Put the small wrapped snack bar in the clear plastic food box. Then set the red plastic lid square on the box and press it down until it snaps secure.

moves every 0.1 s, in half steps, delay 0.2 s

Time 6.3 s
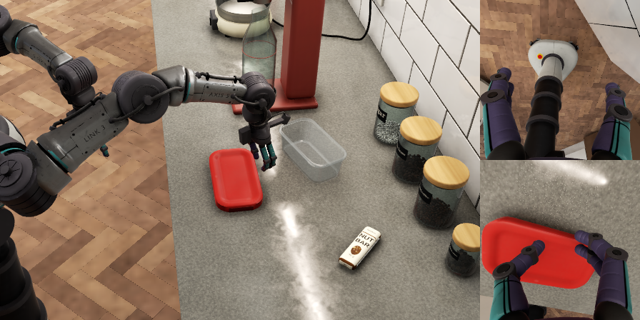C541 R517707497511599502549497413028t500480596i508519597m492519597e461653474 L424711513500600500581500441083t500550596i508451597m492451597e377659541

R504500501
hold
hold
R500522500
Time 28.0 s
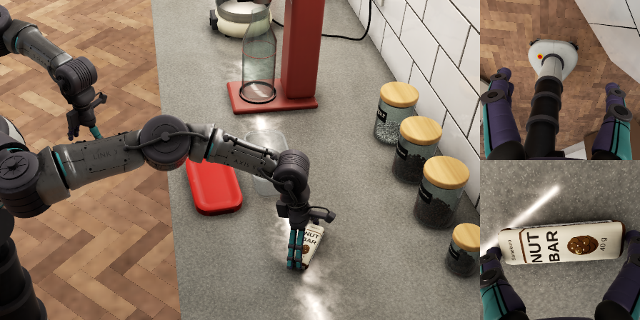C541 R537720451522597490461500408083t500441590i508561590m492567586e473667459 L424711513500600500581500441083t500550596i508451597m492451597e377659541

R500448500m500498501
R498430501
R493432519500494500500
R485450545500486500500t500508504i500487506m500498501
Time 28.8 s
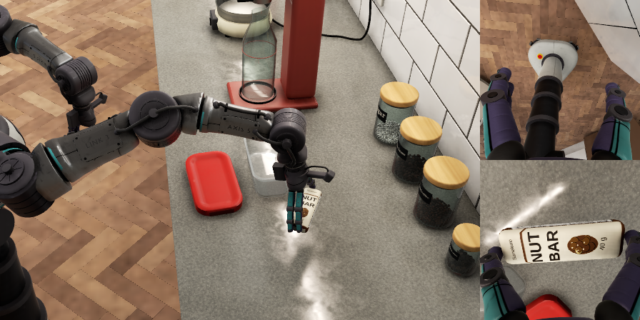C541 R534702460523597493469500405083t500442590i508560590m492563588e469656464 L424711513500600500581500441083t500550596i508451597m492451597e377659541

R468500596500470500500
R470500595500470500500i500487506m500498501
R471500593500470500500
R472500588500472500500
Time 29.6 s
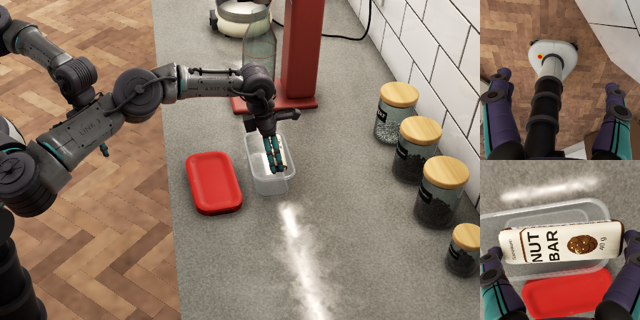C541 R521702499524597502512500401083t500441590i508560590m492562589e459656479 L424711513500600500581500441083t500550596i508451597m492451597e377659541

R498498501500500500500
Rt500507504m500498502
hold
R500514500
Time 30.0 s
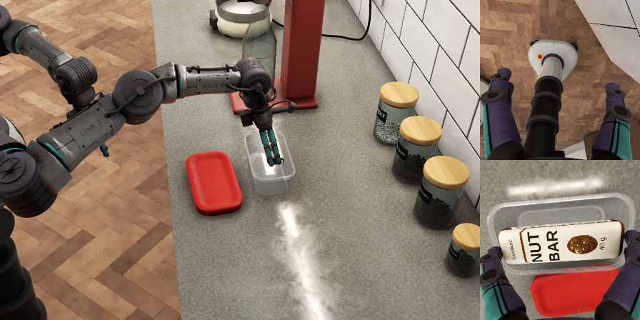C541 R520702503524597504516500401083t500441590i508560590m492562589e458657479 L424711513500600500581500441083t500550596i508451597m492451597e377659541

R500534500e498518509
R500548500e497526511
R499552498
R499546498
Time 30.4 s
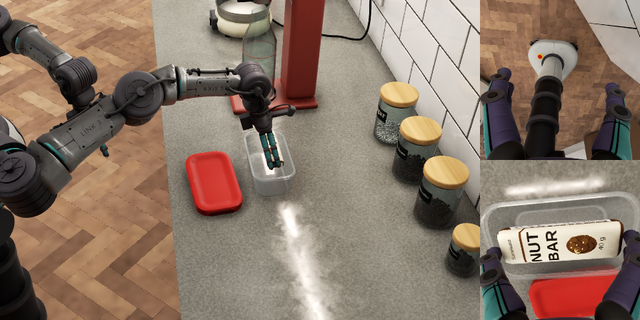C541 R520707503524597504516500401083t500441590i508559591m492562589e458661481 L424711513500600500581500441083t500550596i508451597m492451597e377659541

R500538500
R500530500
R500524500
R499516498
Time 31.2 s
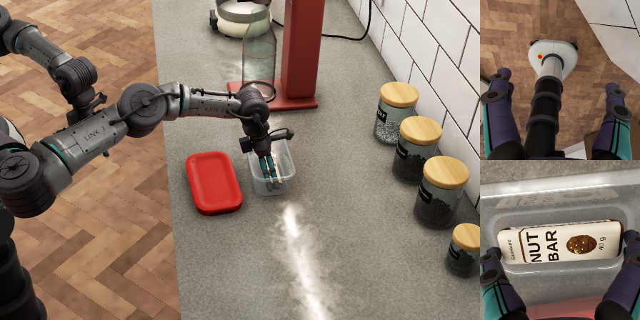C541 R520719503524597504516500401083t500440590i508559591m492562589e459666482 L424711513500600500581500441083t500550596i508451597m492451597e377659541

Rt500507504i500490505
Rt500503502i500496503m500499501
R500498500t500499500i500501500m500501500
hold
R500496500t500500499i500500499m500500499
R500476500t500501500i500499500
R500450500
R498428499500498500500t500497498i500503498m500508492
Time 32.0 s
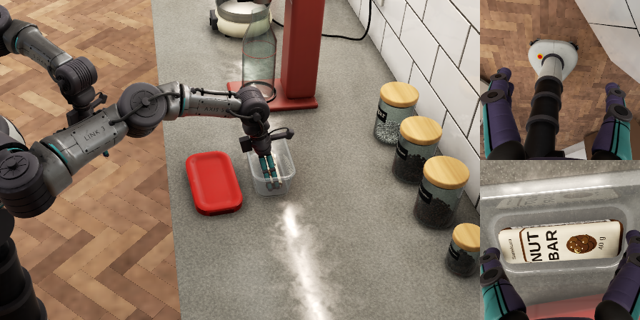C541 R520718503524597504516500401083t500439589i508560590m492564589e459666481 L424711513500600500581500441083t500550596i508451597m492451597e377659541

R493420496500496500500m500506494
R486438493503482497500m500502498
R477470490509460494500t500502501i500499501m500506494
R469492486511444493500t500512507i500491506m500501499
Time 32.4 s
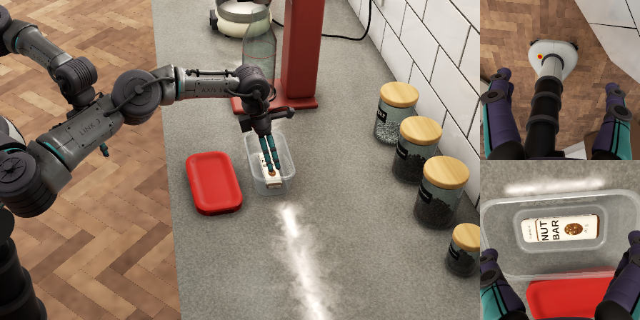C541 R519702502524597506522501402083t500437587i508563588m492565588e456655481 L424711513500600500581500441083t500550596i508451597m492451597e377659541

R464502483511440493500t500499500i500501500m500507493e472444489
R464504483512440492500i500502498m500502497
R464504483512440491500t500494496i500504497m500499500
R464502483510440491500t500500499i500499500m500503497
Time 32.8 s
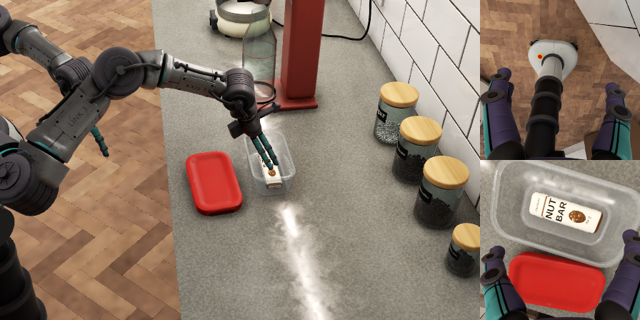C541 R512702499523594525560507420083t500439589i508561590m492566587e450643479 L424711513500600500581500441083t500550596i508451597m492451597e377659541

R464502483511440493500t500499499i500501499m500498500
R464504483511440493500t500499499
R466504482511440493500m500499500
R467502484511440493500m500500499
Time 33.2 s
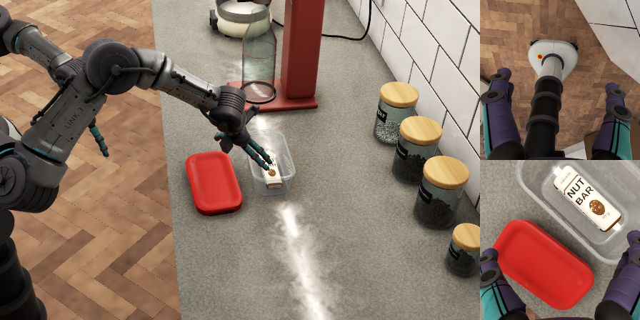C541 R504702496514590541588507454083t500437588i508562589m492563590e452634468 L424711513500600500581500441083t500550596i508451597m492451597e377659541

R467502484512442492500m500501498e515490455
R467502484512442492500m500502497
R467504484510444491500m500502497
R472502487509452494500m500503497
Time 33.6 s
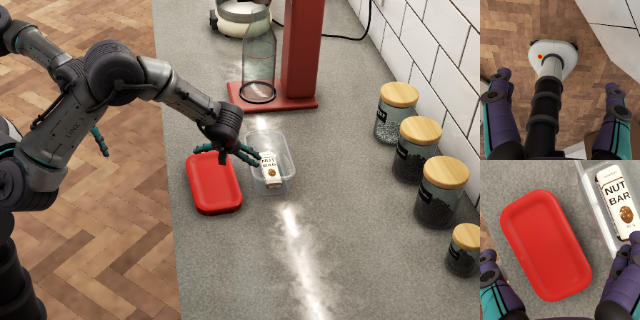C541 R497703493500587550599505491083t500437587i508563588m492560591e455632460 L424711513500600500581500441083t500550596i508451597m492451597e377659541

R479502491507464496500m500503497
R488500495503478497500m500503497
R495500497m500503497
Rm500503497
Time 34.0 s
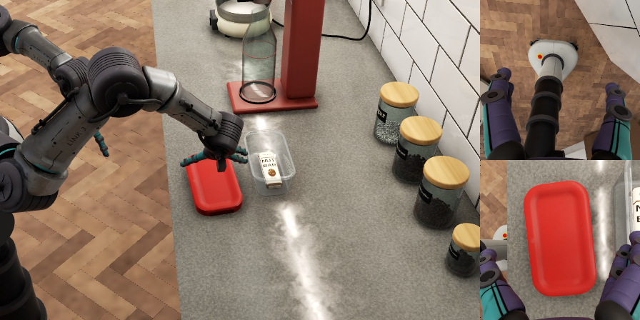C541 R492704491487584553597500523083t500437587i508563588m492560591e457632453 L424711513500600500581500441083t500550596i508451597m492451597e376659541

Rm500503497
Rm500503497
Rm500503497
R500508500m500503497
R499532498m500503497
R501554498m500503497
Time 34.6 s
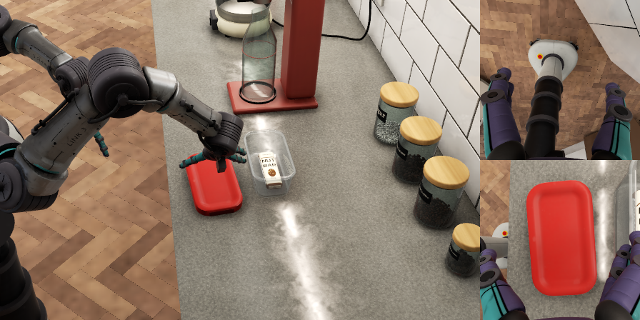C541 R492704490487584553597500524083t500437587i508563588m492560591e457632453 L424711513500600500581500441083t500550596i508451597m492451597e377659541

R501556498m500503497
R500550500m500503497
R499542502m500503497
R499534502m500503497
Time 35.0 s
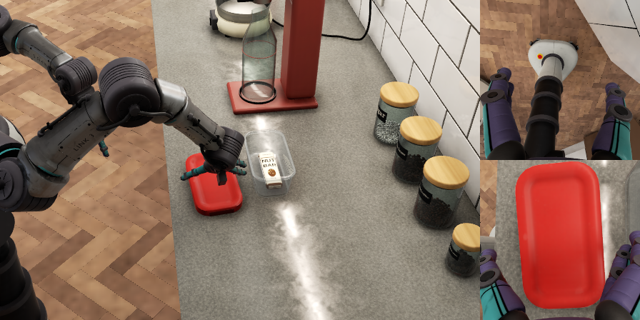C541 R492713490487584553597500524083t500437587i508563588m492560591e462637452 L424711513500600500581500441083t500550596i508451597m492451597e377659541

R500518500m500503497
Rm500503496
Rm500503496
Rt500507504i500495503m500507494
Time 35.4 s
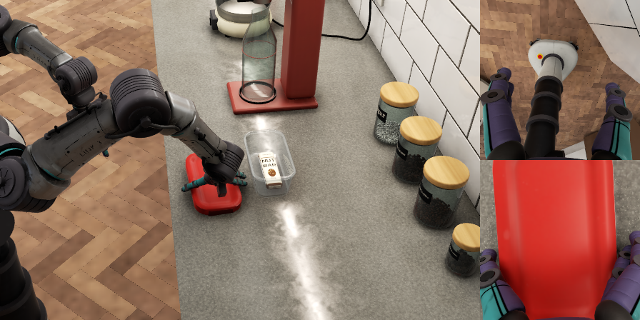C541 R492720490487584553597500524083t500437587i508563588m492562590e465641452 L424711513500600500581500441083t500550596i508451597m492451597e377659541

hold
Rt500506504i500495503m500504496
R498498501t500506504i500495503m500499500
R500490500t500506504i500495503m500497502
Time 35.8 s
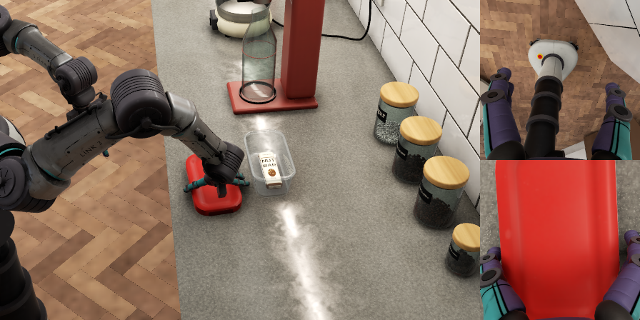C541 R492720490487584553597500524083t500442590i508559590m492568585e465641452 L424711513500600500581500441083t500550596i508451597m492451597e377659541

R500482500i500496503m500497502
R500470500t500505503i500494504m500496503
R498456501t500506503i500493504m500495503e479472506
R498440501t500507503i500491504m500495503e471464506
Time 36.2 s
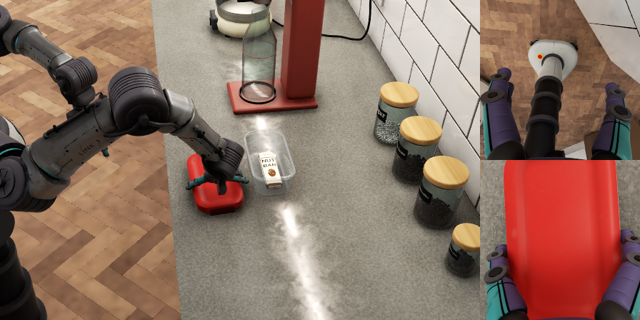C541 R492718490487584553597500524083t500447594i508556592m492565587e464640452 L424711513500600500581500441083t500550596i508451597m492451597e377659541

R504432501t500509503i500489504m500494503e470466504
R524438506500502500500t500511504i500487505m500495503e480484512
R547452514498504501500t500512504i500486505m500495503e499506521
R569476525496506499500t500513505i500485506
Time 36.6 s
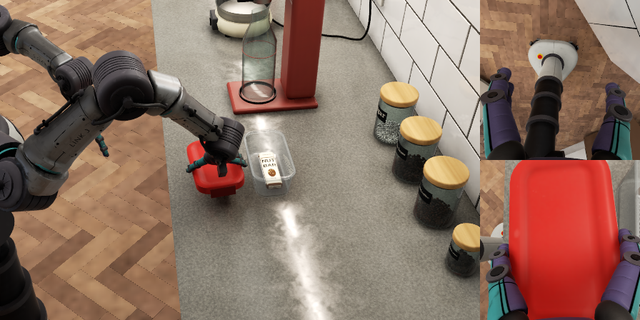C541 R493705491487584553597500524083t500448595i508555593m492560590e459633453 L424711513500600500581500441083t500550596i508451597m492451597e377659541

R582492528496508499500t500514505i500484506m500495503
R584500529496508499500t500516505i500482506m500494503
R580500526496506499500t500518505i500480507m500493504
R566500522498506499500t500519505i500479507m500493504
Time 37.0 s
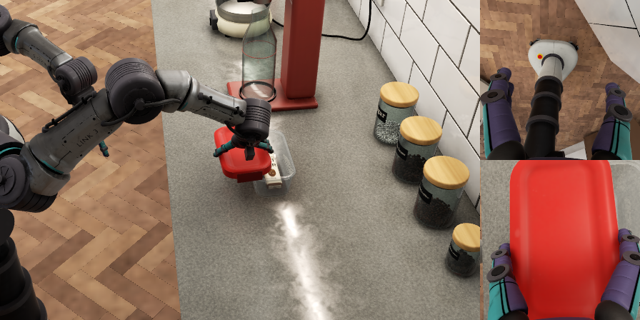C541 R510700497490586551598501519083t500449595i508555594m492558591e465644460 L424711513500600500581500441083t500550596i508451597m492451597e377659541

R545498515499504496500t500520505i500478507m500493504
R523496508t500521505i500477507m500492504
R507496502499500498500t500522505i500475507m500491504
R500496500500500500500t500523505i500474507m500490505
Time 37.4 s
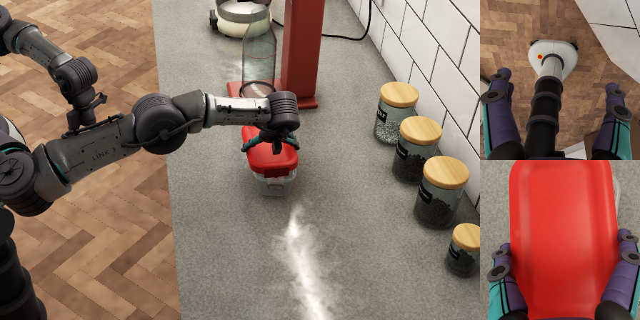C541 R520701500492587549599500516083t500450595i508555594m492558591e470658461 L424711513500600500581500441083t500550596i508451597m492451597e377659541

R500498500t500521505i500477507m500492504
Rt500518504i500480506m500495502
Rt500515504i500482506m500497502
R500498500502500499500t500511503i500485505m500499500
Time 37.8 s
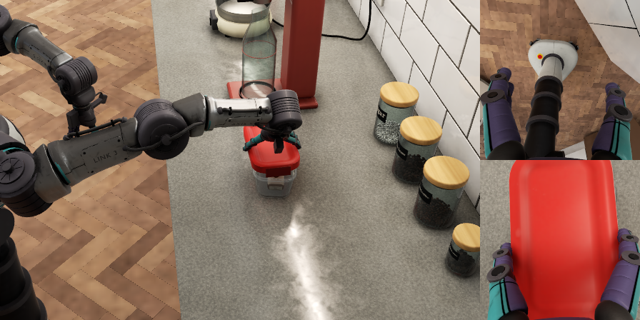C541 R520701500492587549599500516083t500450596i508555594m492557592e471660461 L424711513500600500581500441083t500550596i508451597m492451597e377659541

R499498498507500502500t500510503i500483506m500499501
R501496498511502503500i500482506
R503496497511508503500t500515505i500479507m500496503
R503496497509516504500t500518505i500477507m500493504
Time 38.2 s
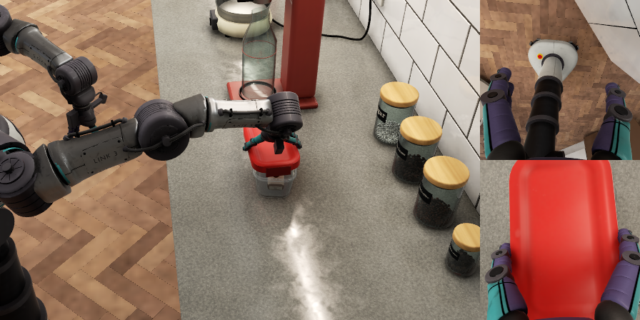C541 R520700500491585552599501516083t500449595i508555594m492559591e471660461 L424711513500600500581500441083t500550596i508451597m492451597e377659541

R505498497505520503500t500519505
R505500497502522499500
R505506497499518498500t500516505i500481507m500496502
R503514497500512500500t500515504i500482506m500497501
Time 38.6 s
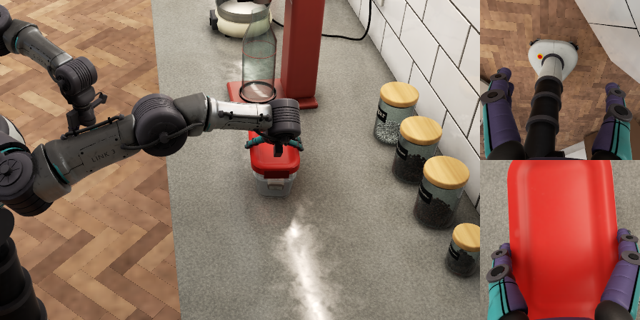C541 R522700499496582557600502504083t500449595i508554594m492557592e471657459 L424711513500600500581500441083t500550596i508451597m492451597e377659541

R502520499t500513504m500498501
R500522500t500511504i500484506m500499500
R500520500t500509503i500485505m500501500
R500518500
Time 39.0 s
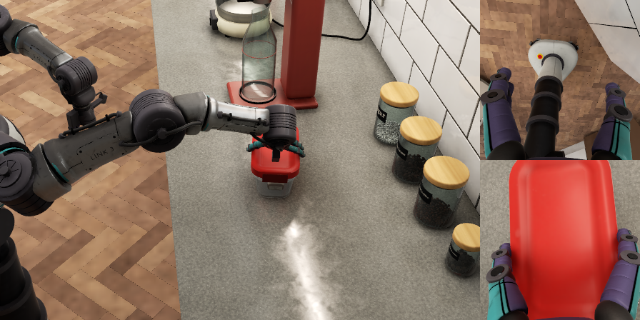C541 R522704499500582558600502497083t500449595i508555594m492558591e470655460 L424711513500600500581500441083t500550596i508451597m492451597e377659541

Ri500484506
Rt500512504i500481506m500491504
Rt500515505i500479507m500488506
Rt500516505i500478507m500489505
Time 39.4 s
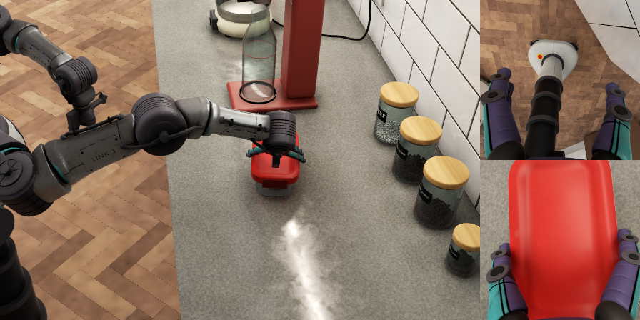C541 R522706499500582558600502497083t500449595i508554594m492557592e471657460 L424711513500600500581500441083t500550596i508451597m492451597e377659541

R500502500i500479506m500493503
R500508500t500515505i500481506m500495503
R498514499t500513504i500484505m500497502
R499520498t500512504i500486505m500497502
R500524500t500510504m500495503
R500526500t500513504i500481506m500491504 L502500499
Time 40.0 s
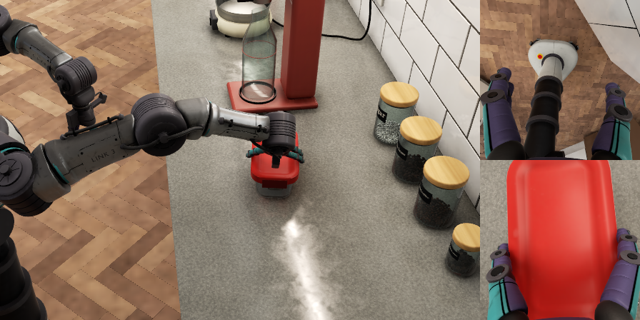C541 R522707499501581558600501497083t500448595i508555594m492558591e471657460 L424711513500600500581500441083t500550596i508451597m492451597e377659541

R499530498t500523506i500480506m500488505
Rt500529506i500475507m500484507
Rt500541504i500466507m500475509
Rt500544502i500462507m500471509
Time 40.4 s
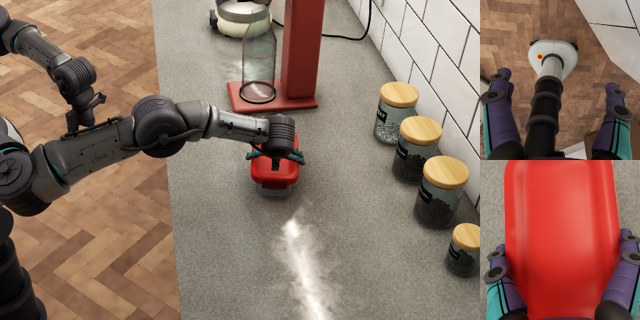C541 R522708499501581558600501497083t500448594i508555593m492559590e471658460 L423711512500600500581500441083t500550596i508451597m492451597e377659541

Rt500544501i500461507m500471509
R502524499t500544501m500471509
R502510499
R502496499t500538503i500466508m500477509
R502484499t500528505i500474508m500485507
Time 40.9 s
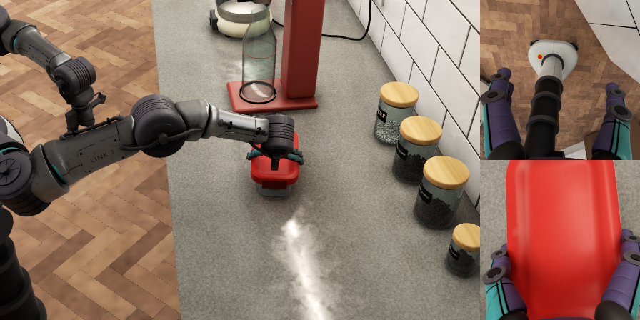C541 R522708499501582558600501497083t500451595i508555593m492556591e471657460 L423711513500600500581500441083t500550596i508451597m492451597e377659541

R500476500t500518505i500482507m500493504
R498480501t500512504i500485506m500495503
Rt500508503i500488505m500497502
Rt500506502i500491503m500499501
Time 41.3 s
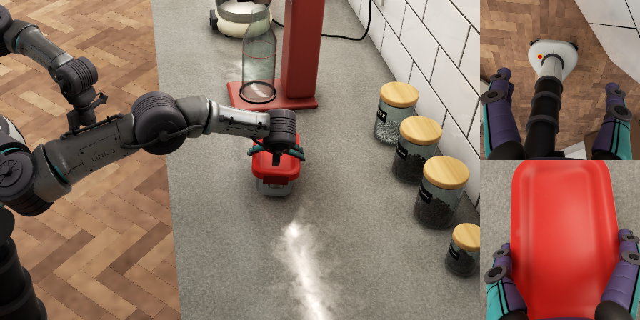C541 R522705499500582558600502497083t500450595i508555594m492558591e470656459 L424711513500600500581500441083t500550596i508451597m492451597e377659541

R499498498t500505502i500494503m500500501
R499498502t500510504i500491504m500495503
R497500513500494500500t500518505i500485506m500488506
R495502526500490500500t500521504i500480505m500486506
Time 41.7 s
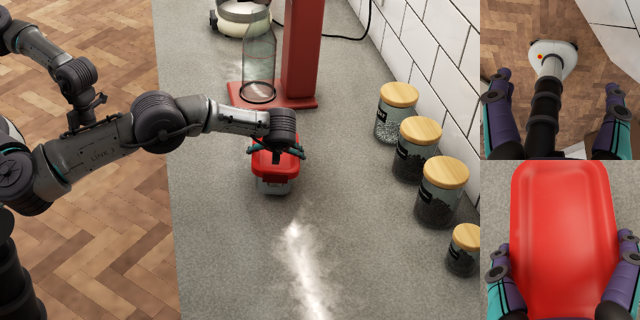C541 R522704499500582558600502497083t500450595i508554594m492560591e470655459 L424711513500600500581500441083t500550596i508451597m492451597e377659541

R494506531500488500500t500512502i500489503m500491504
R494510531500490500500t500504501i500497501m500494503
R495516520500494500500t500499499i500502499m500492504
R497520511t500497499i500504499m500493504
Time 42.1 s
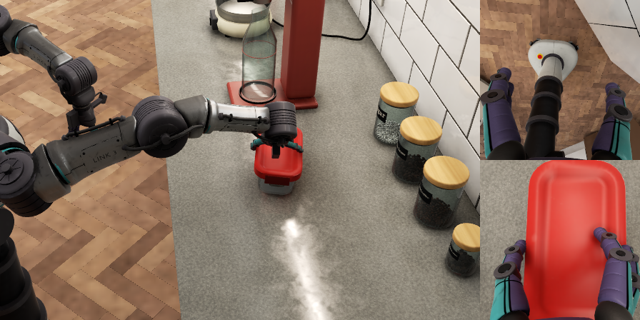C541 R521704504497582558600501504074t500463599i508537600m492559590e471659461 L424711513500600500581500441083t500550596i508451597m492451597e377659541

Rt500490497i500511497m500493505
R495516505t500486496i500514496m500489508
Rt500487495i500516494m500487508
Rt500492497i500512494m500483510
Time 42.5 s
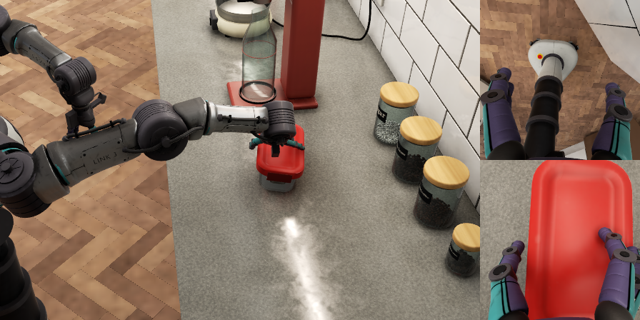C541 R521705506498581558600499505083t500457598i508543598m492564588e471662463 L424711512500600500581500441083t500550596i508451597m492451597e377659541

Ri500509495m500478512
Ri500501499m500475513
R496510501500498506500i500497502m500472514
Rm500470514
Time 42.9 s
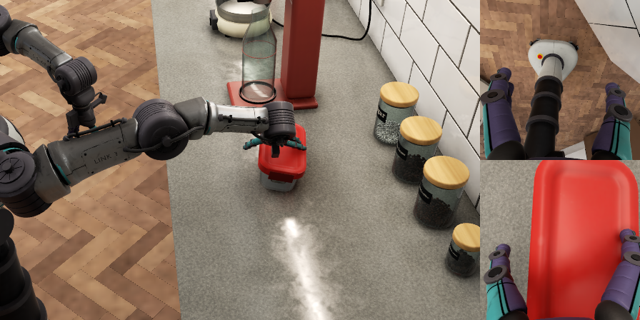C541 R521706506498582558600499505083t500446594i508558592m492566587e471662463 L424711512500600500581500441083t500550596i508451597m492451597e377659541

R494510502i500497502m500468514
Rm500465514
Rm500463513
Rm500461513
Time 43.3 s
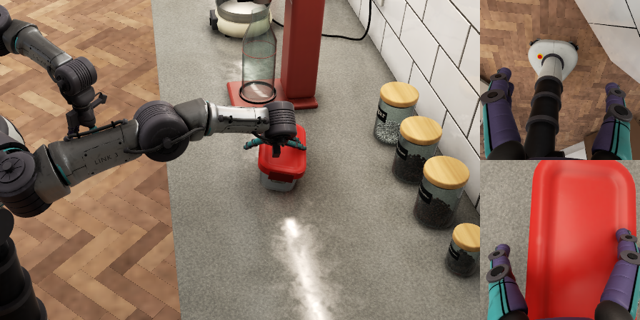C541 R522706506498582558600499505083t500446594i508554594m492564588e471663463 L424711512500600500581500441083t500550596i508451597m492451597e377659541

Rm500459512
Rm500458512
Rm500457512
Rm500457511
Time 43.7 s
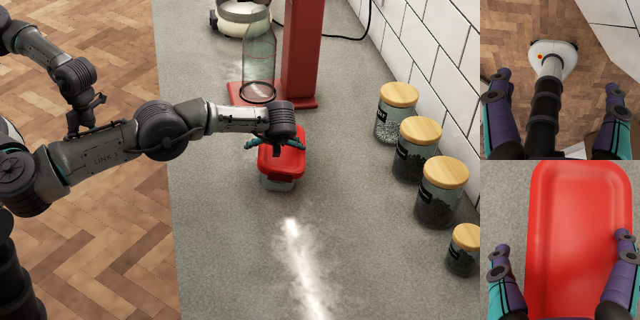C541 R522705506499582558600498505083t500446594i508554595m492562589e471662463 L424711512500600500581500441083t500550596i508451597m492451597e377659541

R491512505500498506500
R489510505498498501500
R488506501498498492500
R487502497499498488500
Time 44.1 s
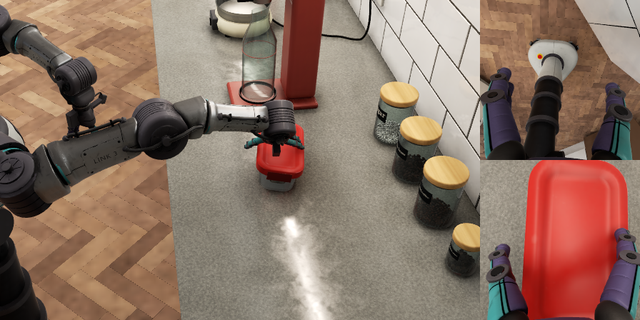C541 R522705506500582558600496505083t500446594i508554595m492559591e471661463 L424711512500600500581500441083t500550596i508451597m492451597e377659541

R489502489499498488500
R492502471497498488500m500472504e485462490
R493504458497498490500m500479502
R495504458499500490500m500486502
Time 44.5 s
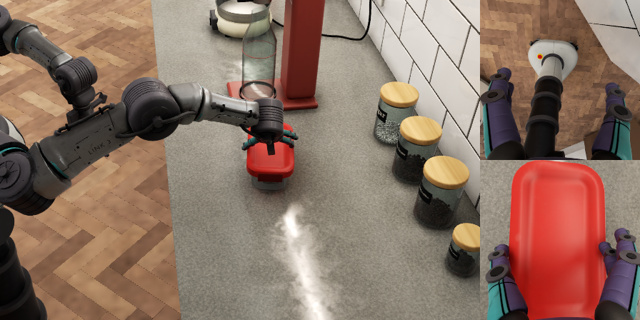C541 R520704505510582557599484506083t500445593i508554595m492540599e467651463 L424711513500600500581500442083t500550596i508451597m492451597e377659541

R497504466498500494500m500492501
Rt500503501m500498500
Rm500503500
R499504498500502500500m500507499
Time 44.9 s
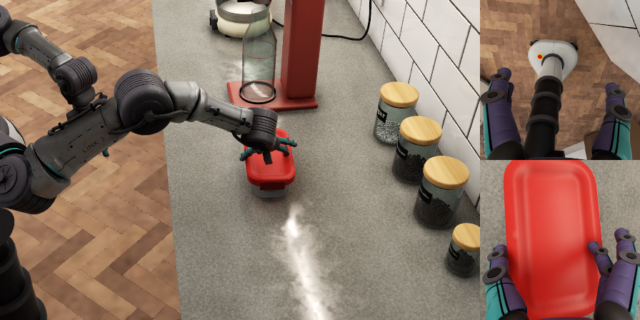C541 R520704498515581556597477506083t500445593i508554595m492533601e466645458 L424711512500600500581500441083t500550596i508451597m492451597e377659541

Rt500502501m500511498
R501502498t500500501m500512496
Rt500499500m500512496
Rm500510496
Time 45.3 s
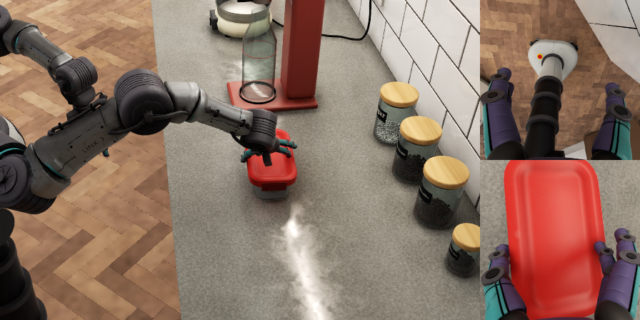C541 R520704497516581556597477506083t500447594i508554595m492541600e465644458 L424711512500600500581500441083t500550596i508451597m492451597e377659541

Rt500501500m500507497
hold
hold
R497496495500500494500
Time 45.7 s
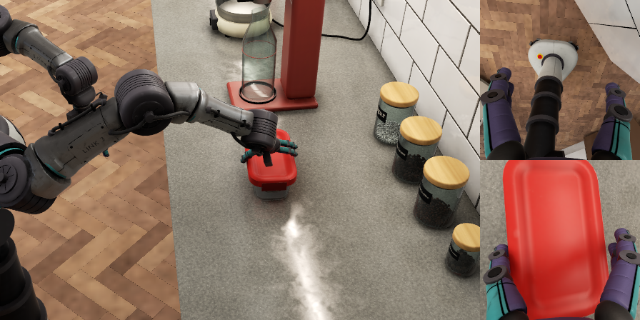C541 R520704497515581556597478506083t500446594i508554595m492552595e466644458 L424711513500600500581500441083t500550596i508451597m492451597e377659541

R495492489502500485500
R496490485503500479500
R498492484501500479500
R507494494500500485500
